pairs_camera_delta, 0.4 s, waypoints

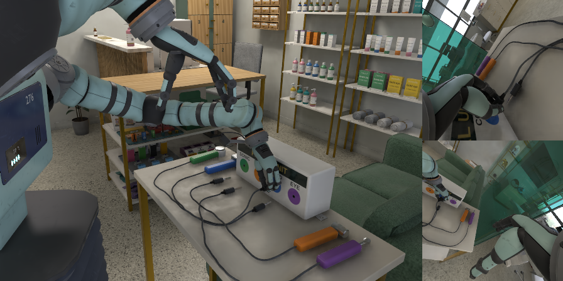R -25 -55 491, 0 93 38, 100 -3 8, 81, tips 13 -10 103, 18 89 104, 3 90 105. L 152 123 886, 13 89 44, -48 -33 81, 10, tips 13 -26 104, 17 -49 105, 4 -49 106. Camera 503, 0 -93 -38

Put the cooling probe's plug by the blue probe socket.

R: position x=+1 y=+0 z=+1 rotation rx=+0.0 ry=+0.0 rz=+0.1 | L: position x=-3 y=+1 z=+0 rotation rx=+0.0 ry=-1.0 rz=-0.3 grip=+2 thumb thumb_x=+0 thumb_y=+1 thumb_z=+0 index index_x=+0 index_y=-1 index_z=+0 middle middle_x=+0 middle_y=-1 middle_z=+0
